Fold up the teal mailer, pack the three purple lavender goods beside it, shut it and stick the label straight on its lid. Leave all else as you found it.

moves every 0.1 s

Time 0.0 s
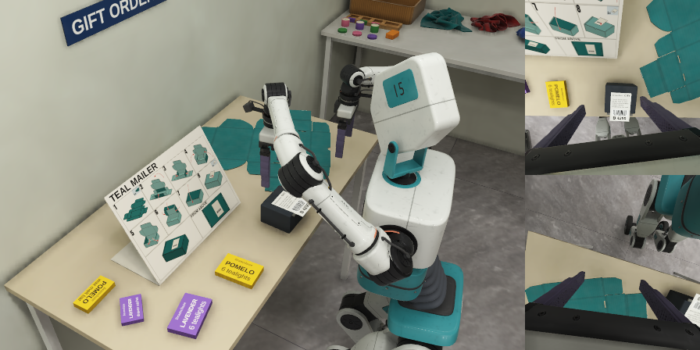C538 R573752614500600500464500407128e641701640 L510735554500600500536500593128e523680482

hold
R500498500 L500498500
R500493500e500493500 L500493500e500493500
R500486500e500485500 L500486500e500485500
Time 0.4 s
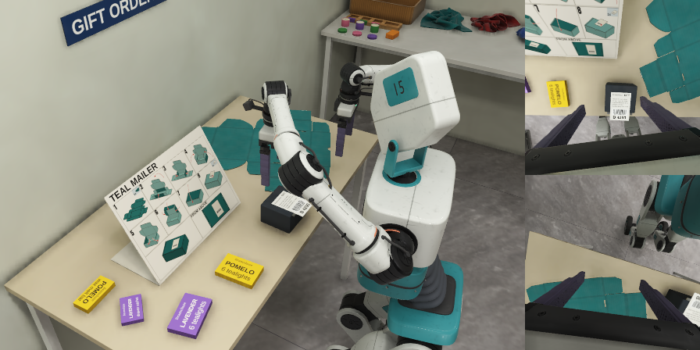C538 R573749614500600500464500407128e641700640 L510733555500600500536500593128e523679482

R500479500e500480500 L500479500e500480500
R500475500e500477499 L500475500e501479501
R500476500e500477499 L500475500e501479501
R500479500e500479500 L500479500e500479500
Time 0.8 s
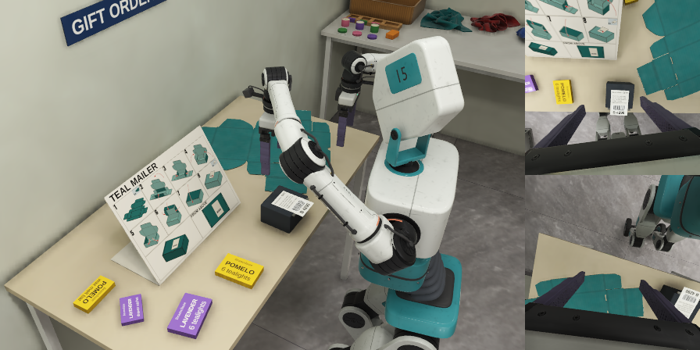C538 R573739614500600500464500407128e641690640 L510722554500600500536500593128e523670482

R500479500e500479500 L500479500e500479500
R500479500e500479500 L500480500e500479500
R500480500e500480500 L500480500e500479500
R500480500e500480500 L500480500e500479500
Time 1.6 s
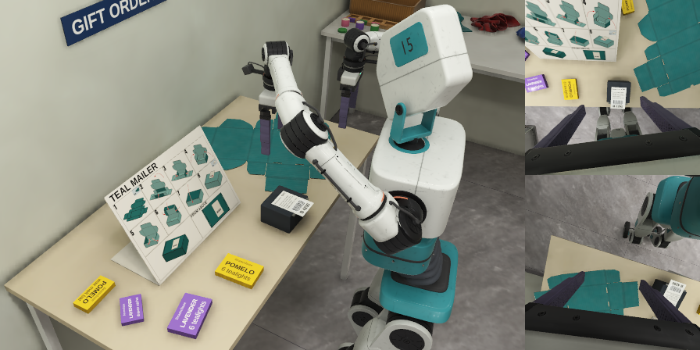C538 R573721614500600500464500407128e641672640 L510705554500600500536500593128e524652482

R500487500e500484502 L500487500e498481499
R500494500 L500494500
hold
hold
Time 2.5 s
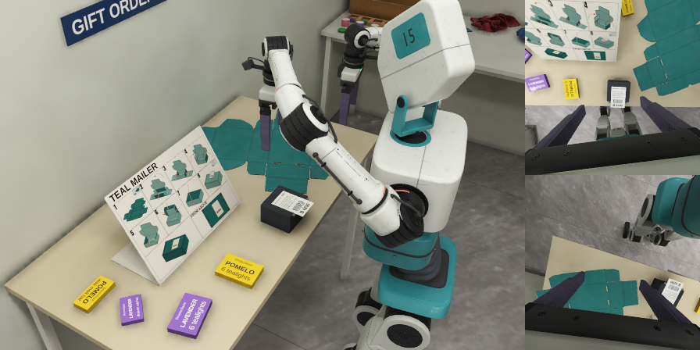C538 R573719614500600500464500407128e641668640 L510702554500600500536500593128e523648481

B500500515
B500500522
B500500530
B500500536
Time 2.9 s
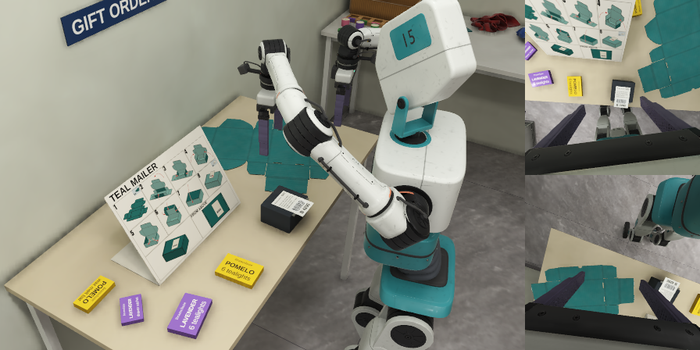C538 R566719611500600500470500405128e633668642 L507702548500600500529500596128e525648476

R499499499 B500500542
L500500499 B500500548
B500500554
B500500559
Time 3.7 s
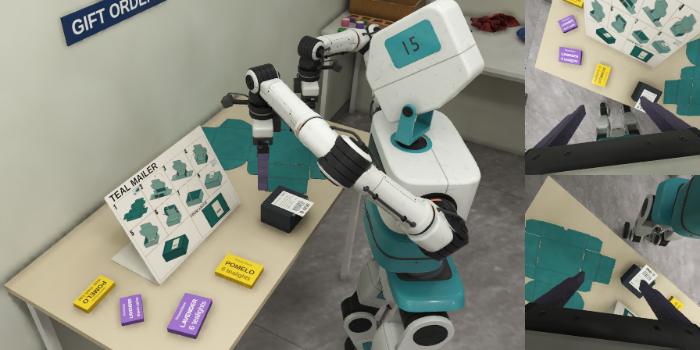C538 R534719590500600500505500400128e586667641 L501702509500600500495500600128e543648448

B500500578
B500500580
R500500499 B500500582
B500500583
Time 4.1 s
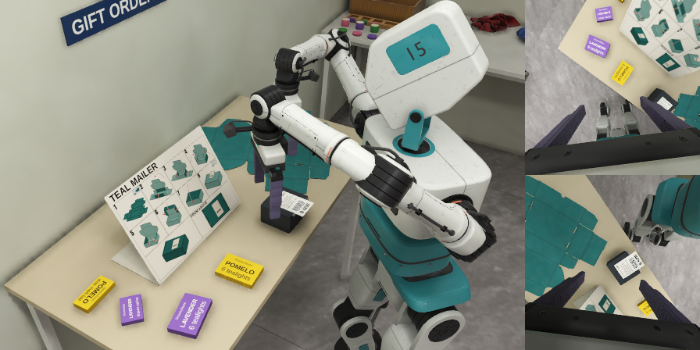C538 R517719568500600500529500404128e555667631 L504702483500600500471500596128e560648433

B500500584
R500500500 B500500583
B500500582
B500500581
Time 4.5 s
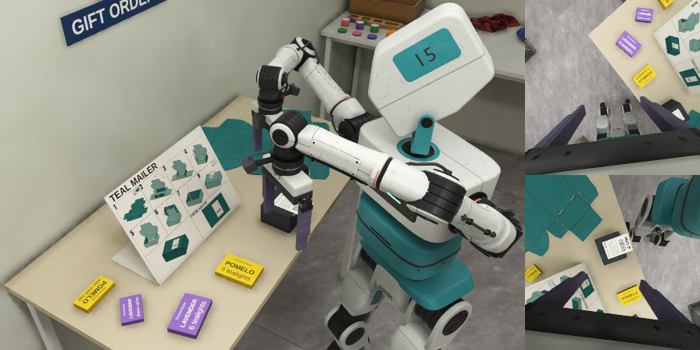C538 R507719546500600500550500413128e527667613 L513702460500600500450500587128e581648423

B500500580
B500500577
B500500574
B500500570
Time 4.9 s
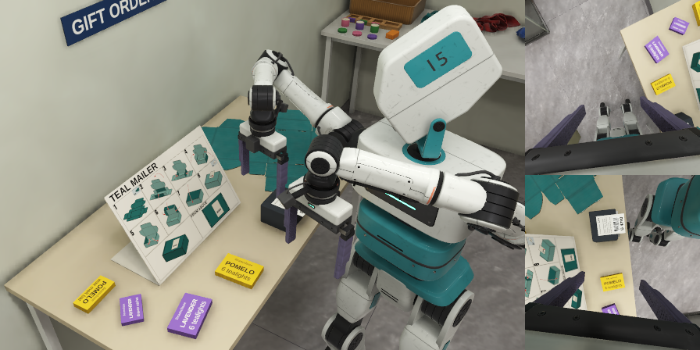C538 R501719517500600500571500429128e505667590 L530702436500600500429500570128e603648418

B500500566
B500500562
B500500557
R500500501 B500500551
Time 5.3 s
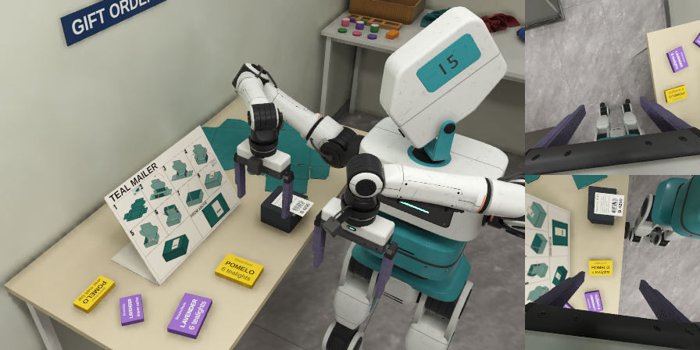C538 R502719498500600500582500443128e492667569 L545702423500600500418500557128e620648418

B500500545
B500500539
L499500500 B500500533
B500500527
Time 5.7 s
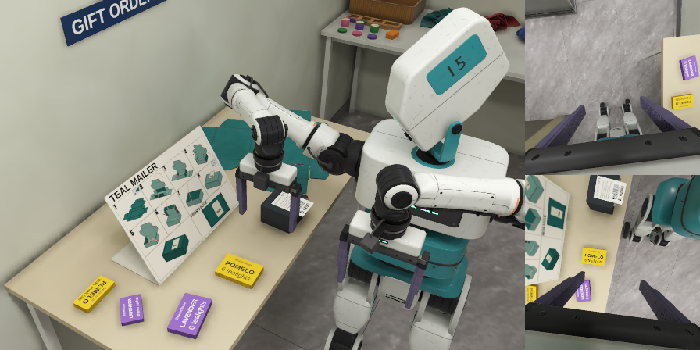C538 R504719483500600500589500455128e485667554 L558702414500600500411500545128e632648420

B500500520
B500500513
R499500501 L499500501
B496500501
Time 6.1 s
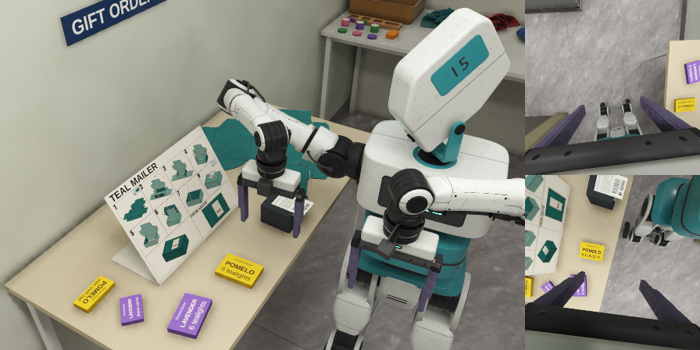C538 R506719478500600500591500459128e484668548 L562702412500600500409500541128e635648421

B488500500
B479500500
B469500500
B460500500
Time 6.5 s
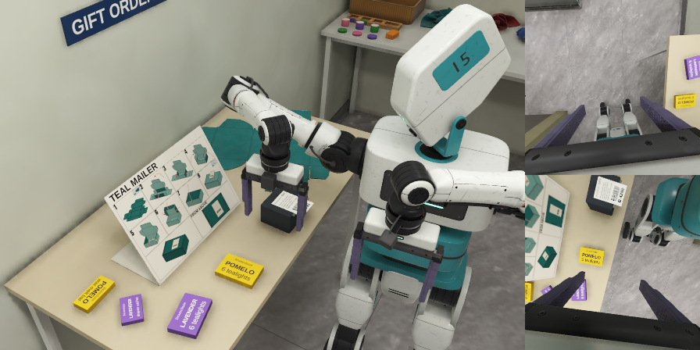C538 R509719486500600500591500459128e487668556 L565703420500600500409500541128e638648429

B452500499
B446500499
B441500500
B437500500
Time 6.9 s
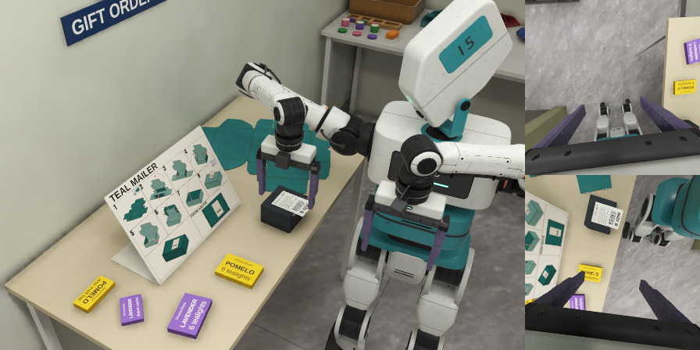C538 R518719507500600500591500459128e497668577 L574702441500600500409500541128e648648450

B434500500
B432500499
B432500499
B434500500
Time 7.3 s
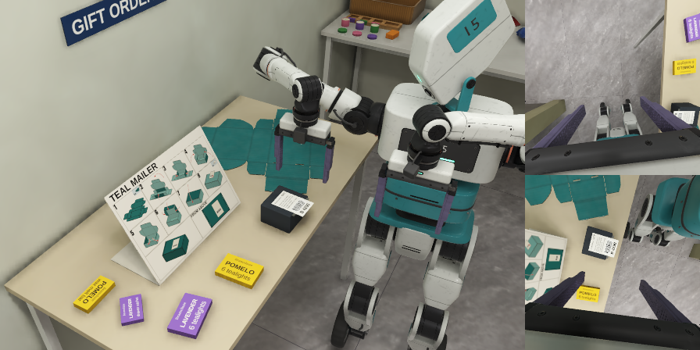C538 R531719535500600500591500458128e509668605 L586702468500600500409500541128e660648477

B437500500
L500500499 B441500500
B446500500
B453500500
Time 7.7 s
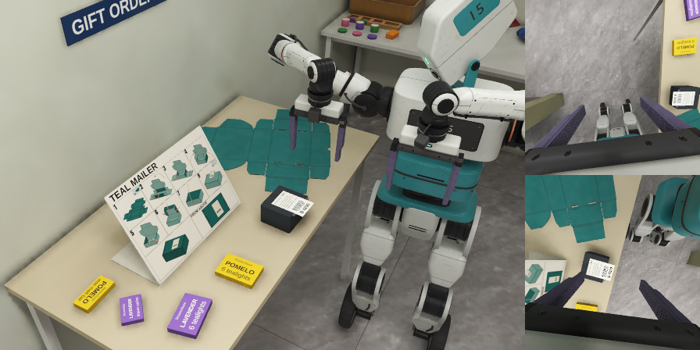C538 R542719559500600500591500458128e520668629 L598702492500600500409500541128e671648501

B460500499
B469500499
B478500500
B488500500
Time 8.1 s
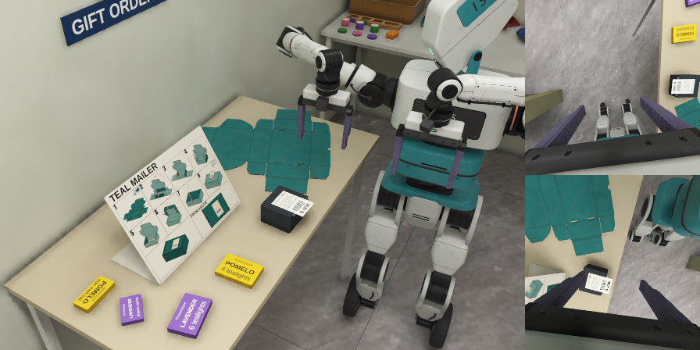C538 R548719572500600500591500458128e526668642 L603702506500600500409500541128e677648514

hold
B500500495
B500500488
B500500481
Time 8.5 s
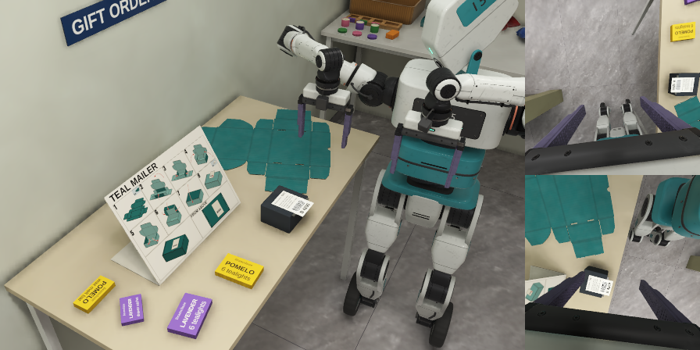C538 R548719573500600500590500457128e527668645 L603702506500600500409500542128e676648515

B500500475
L499500500 B499500468
R500500500 B499500462
R500500502 B500500456
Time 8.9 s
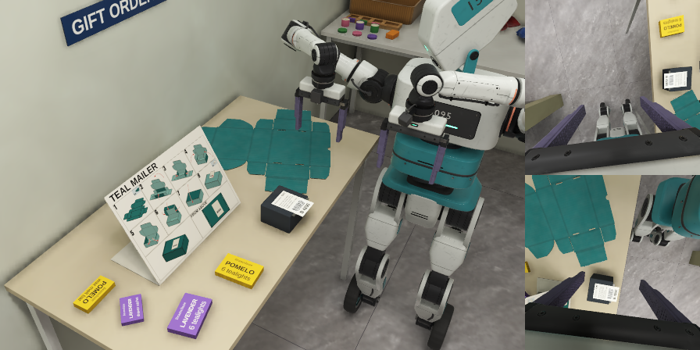C538 R545719583500600500587500450128e531668657 L594702511500600500413500550128e667648513

L500500501 B500500450
B500500445
B500500440
B500500435
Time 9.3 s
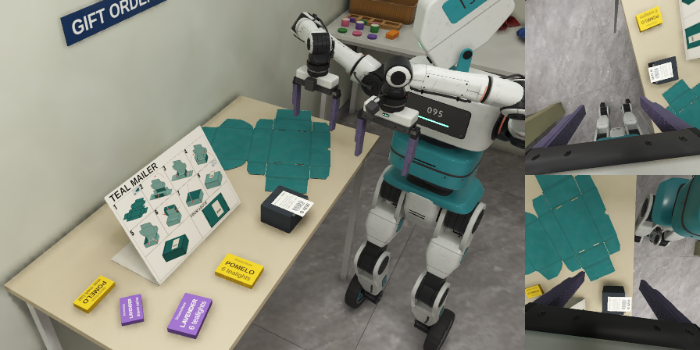C538 R543719603500600500576500435128e542668676 L579702524500600500424500565128e652648512

L499500501 B500500431
B500500428
B500500424
B500500421
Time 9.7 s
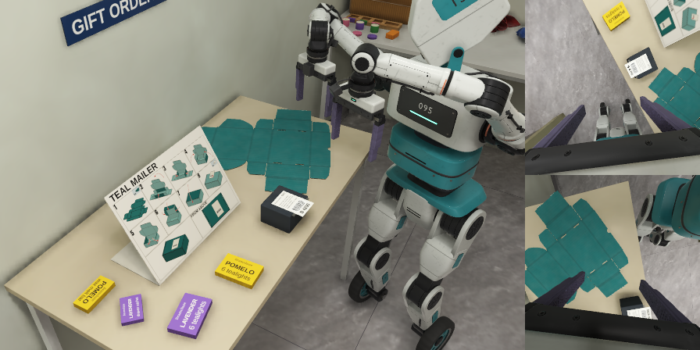C538 R546719627500600500560500420128e560668699 L562702542500600500440500580128e631648515

B500500419
R500500501 B500500418
B500500417
B500500417
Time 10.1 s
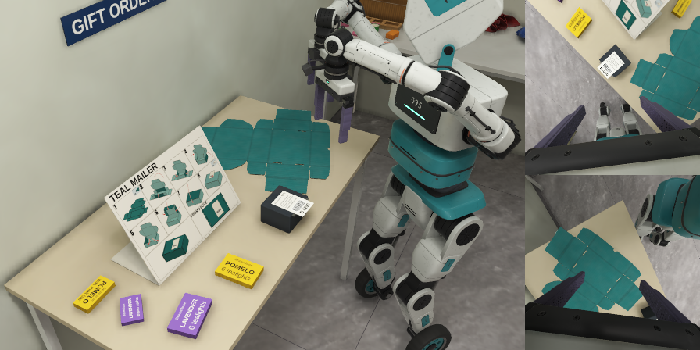C538 R555719654500600500538500408128e587669720 L550702567500600500462500592128e610648523

B500500416
B500500417
B500500418
B500500420
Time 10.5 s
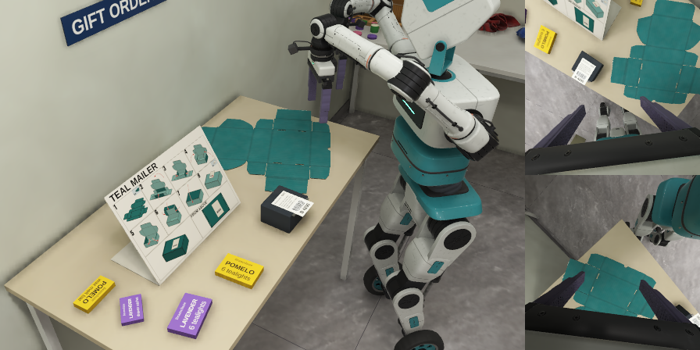C538 R568719674500600500517500401128e618669733 L544702591500600500483500599128e591648537

B500500422
B500500425
B500500429
B500500433
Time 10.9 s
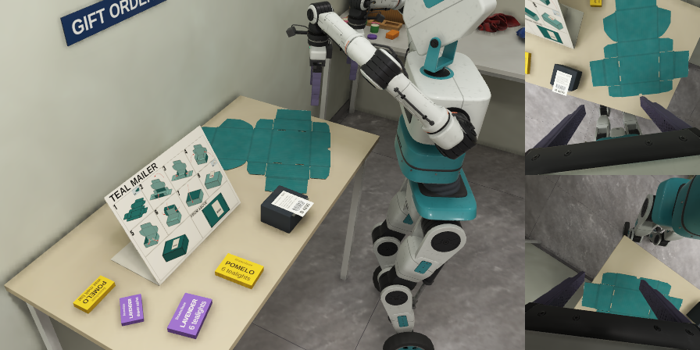C538 R589719694500600500490500400128e648669737 L544702620500600500509500600128e577648553

R500500499 B500500437
B500500441
B500500446
L500500499 B500500452
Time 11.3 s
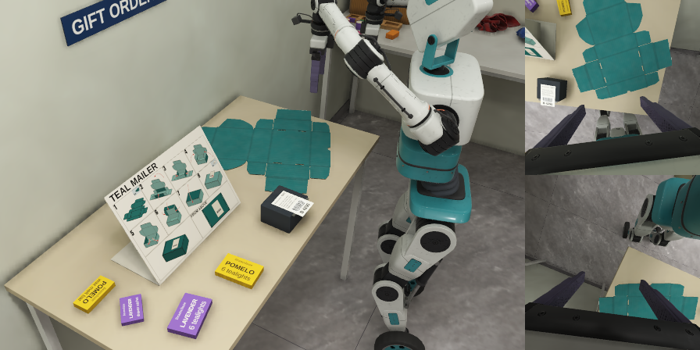C538 R607719704500600500473500404128e672669736 L549702639500600500527500596128e569648568

B500500458
B500500464
R499500500 B500500470
B500500477
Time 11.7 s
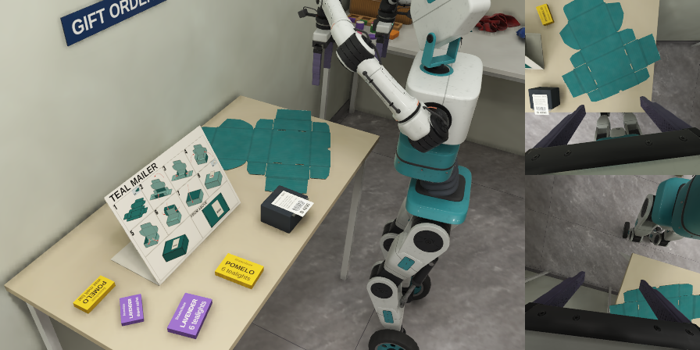C538 R617719708500600500463500407128e687668733 L553702650500600500537500593128e565648578

L499500499 B500500484
B500500490
hold
hold
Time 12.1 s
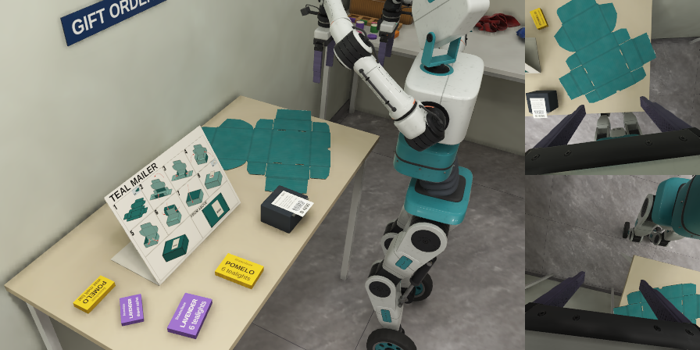C538 R622719710500600500459500409128e692668732 L555702654500600500541500591128e564648580

R499500500
hold
hold
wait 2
R500501501499502500500
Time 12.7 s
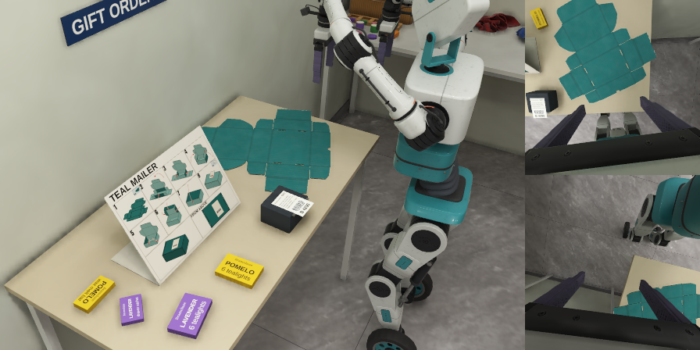C538 R621719710500600500459500409128e691668732 L555702654500600500541500591128e564648580

R501501501499504501500
R502502502498506502500
R502503503497508502500e508511502
R501504503495510502500
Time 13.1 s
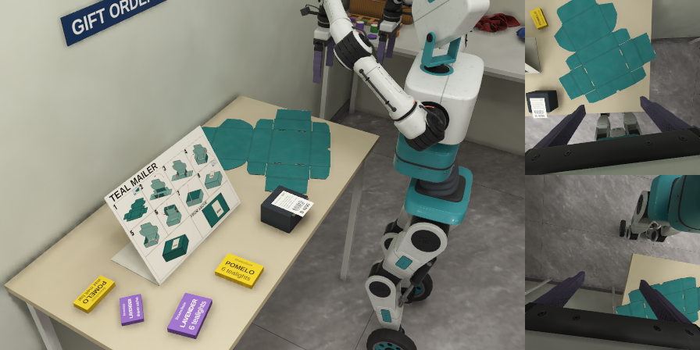C538 R622720711498600498452497412128e693672733 L555702654500600500541500591128e564648580

R500505502494511503500e509516502
R500507501494512503500e509520503
R499508499493514503500e507524504
R497509497491514502500e504527505
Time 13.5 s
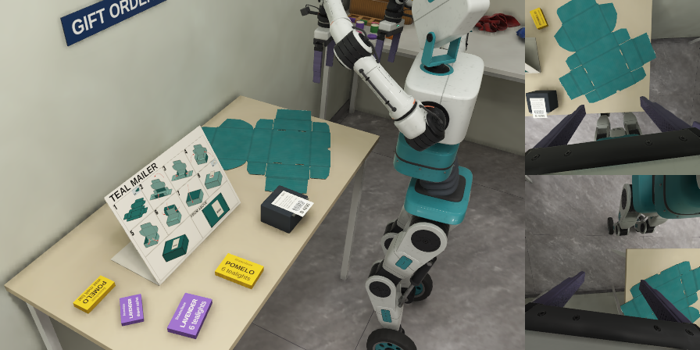C538 R622722711492599489438487423128e697681734 L555702654500600500541500591128e564648580

R495510495490514502500e501529505
R492511493490513502500e497531506
R489510489490512501500
R486510485489511500500e486531507 Le500500499
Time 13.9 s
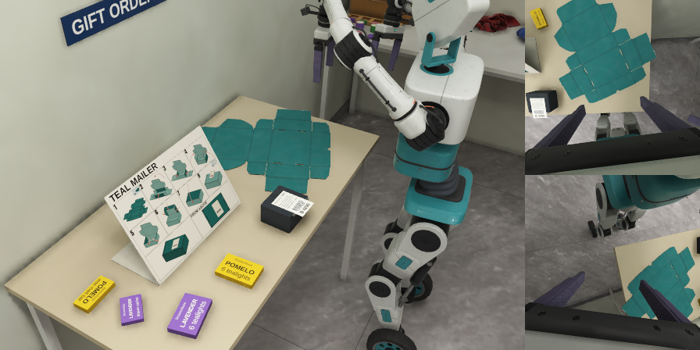C538 R618727708485596475423473442128e696693736 L555702654500600500541500591128e564648580

R484509481489510499500e478536509
R481507478490508499500e473531507
R480505475491507498500e470526506
R479503472493505497500e463518505
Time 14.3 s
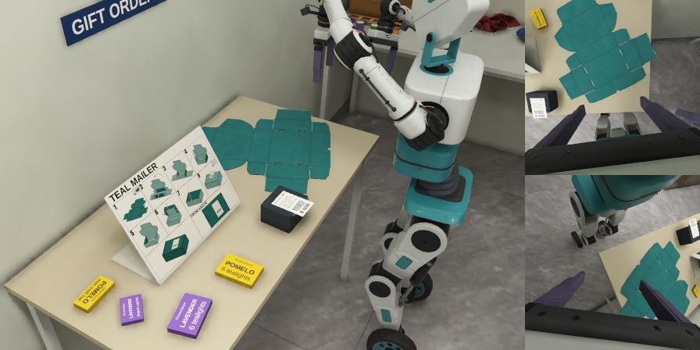C538 R611730700483592464416467456128e684707740 L555702654500600500541500591128e564648580

R479501470495504496500e459513504
R480500469497503495500e458507503
R482499468499501495500e458502502
R483498469501501495500e458496500
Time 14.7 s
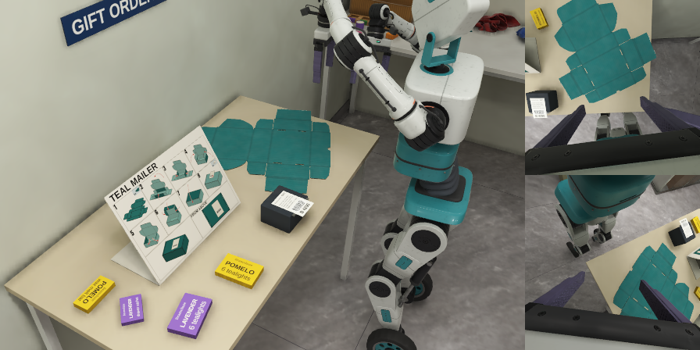C538 R603731687487590459412471463128e665711741 L555702654500600500541500591128e564648580

R486498471503501495500e458490497
R489498473506501496500e459486495
R491498475508501496500e461483494
R492499479509502497500e465479492
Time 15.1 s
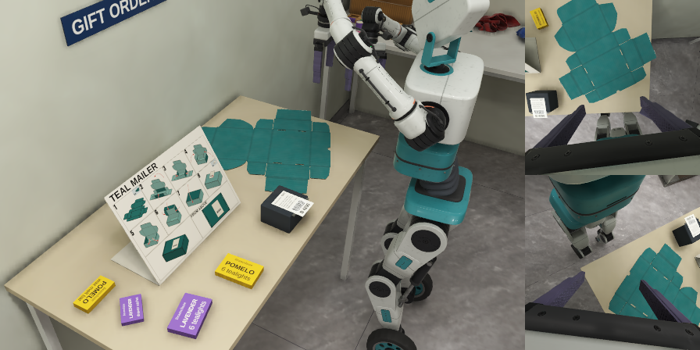C538 R596730673495595468409482462128e646705739 L555702654500600500541500591128e564648580

R494499483509503497500e470477491
R495499486510503498500e474476490
R496500489511503499500e477475490
R497501492510503500500e481477489
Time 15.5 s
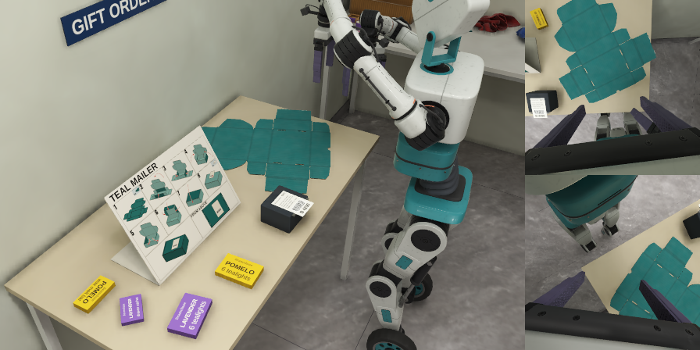C538 R594730667497599484407492465128e634694735 L555702654500600500541500591128e564647580

R498501494509502500500e485479490
R498500497508502500500e488481491
R498500498507503500500
R498500499505502501500e493489493
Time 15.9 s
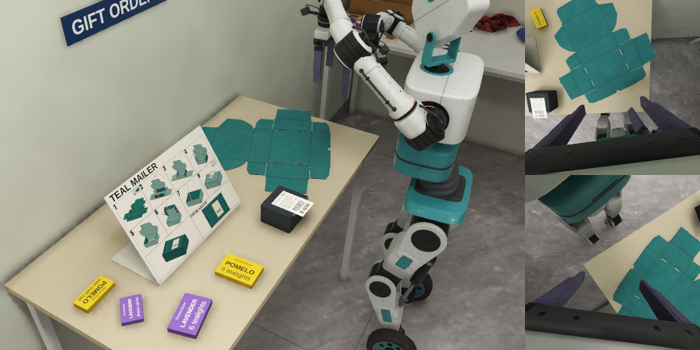C538 R593730665497600497405496468128e627686730 L555702654500600500541500591128e564647580

R499500500504501501500
R500500500
hold
hold
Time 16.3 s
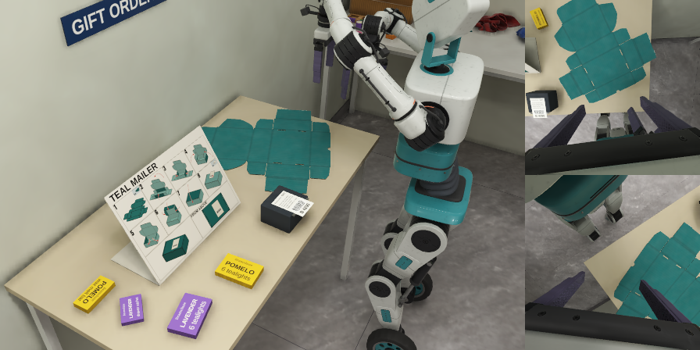C538 R593730665497600501405497469128e626684729 L555702654500600500541500591128e564648580

R496510496500506500460e500494499 L489519500500498500500
R491519492500512500460e497493497 L478538500500495500500
R489523490500513500460e493497495 L473546500500494500500
R489523490499513501500 L474545501500494500500
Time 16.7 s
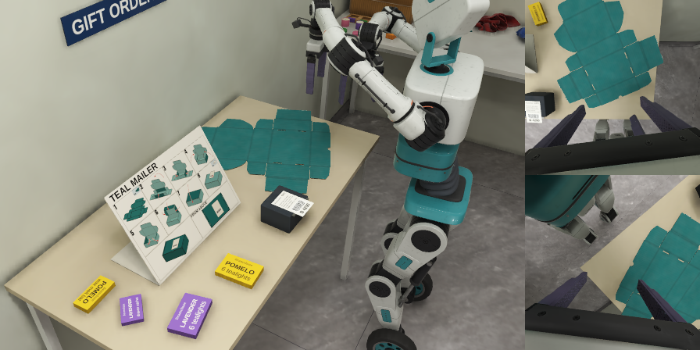C538 R590737662497600501402497482107e624682728 L547715654500600500536500593128e559653580

R490522491499514501460 L476545501500495500500
R490522491499514501472 L475544500500495500500
R490522491500513501500 L473544500501494500500
R490523490500513501500 L474544500501494501500e490521504
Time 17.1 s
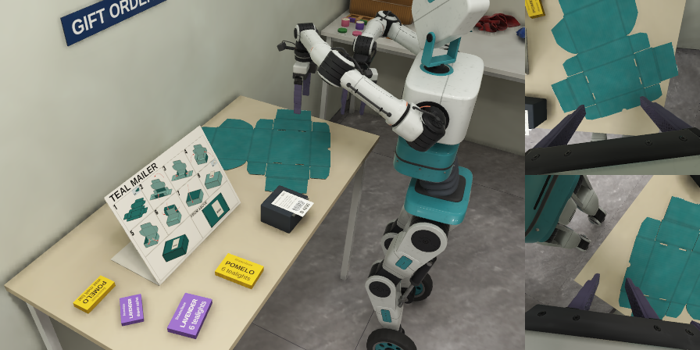C538 R585747658496600501400496503060e620686725 L536735654501600500528500596128e553663581

R490523490499513501500 L474545500500494501500e492521507
R491522491499513501500 L475544501500495501500
R490522491500513501500 L475544501500495500500
R490523491500514501500 L475545501500494500500
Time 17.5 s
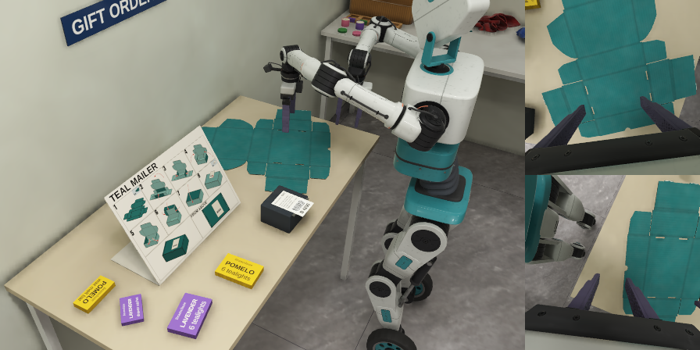C538 R581757654496600502403495523060e614690721 L525755654501600500520500598128e550674585

R490523490499514501500 L476545501501494501500
R490522491499513501500 L478545501501495501500
R490522491500513501500 L483548500500497501500
R491521492500512501500 L489548500500498501500
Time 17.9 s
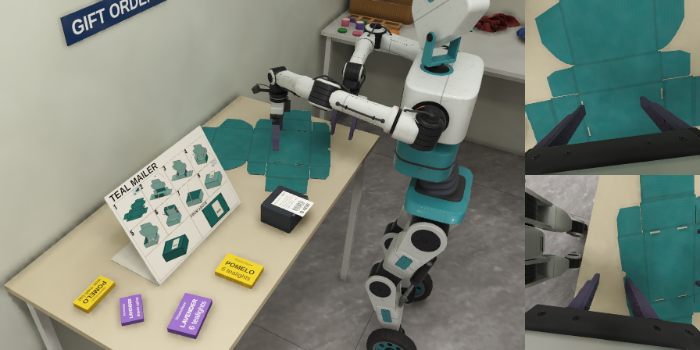C538 R576767650495600503410495542060e610695717 L516775654501600500512500599128e549689590

R494513494500508501500 L495537501
L499523501
L500512500
hold
